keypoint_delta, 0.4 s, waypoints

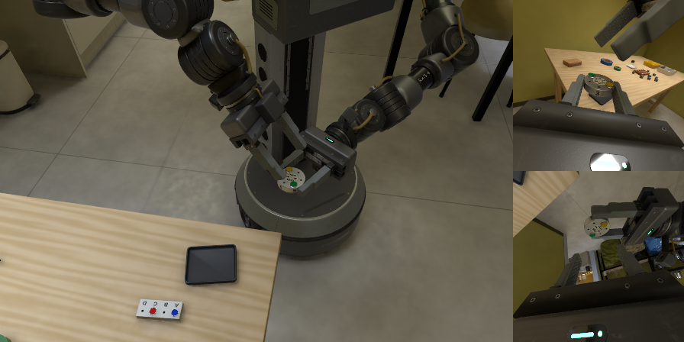R 38 480 450, 56 78 -29, 50 -4 87, 66. L 46 549 456, -71 4 -70, -70 0 71, 49. Camera 707, -2 75 66, 100 3 0

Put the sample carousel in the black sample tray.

R531541508442520503466526487 L495500505514499481506499499
